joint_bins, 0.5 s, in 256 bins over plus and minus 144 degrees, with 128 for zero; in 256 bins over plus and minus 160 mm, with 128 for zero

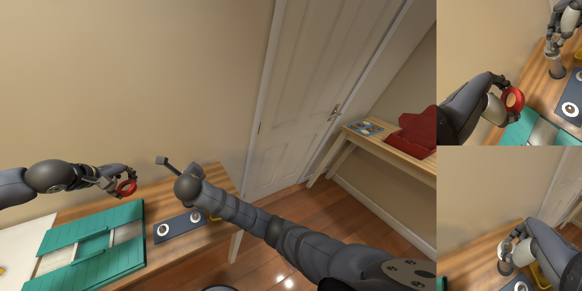R joints 32 4 -53 112 -12 -101 101, 520 39 1079, 35 43 -83, 77 -64 0, 13, tips 15 27 124, 15 65 125, 7 45 63, -10 43 56, -22 42 50. L joints 112 67 -123 123 64 -45 45, 493 240 1112, 0 0 -100, -93 38 0, 51, tips 16 -14 124, 25 -81 125, 6 -80 126, -10 -43 55, -22 -42 51. Torso joints 843. Base. Camera 133 -17 1563, 74 -16 -65, -21 -98 0

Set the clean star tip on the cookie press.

126 129 127 127 127 131 129 33 127 119 130 127 136 130 128 128 128 128 128 128 128 128 128 128 128 128 128 128 128 128 97 128 128 128 128 128 128 128 128 128 128 128 128 128 128 128 128 128 128 128
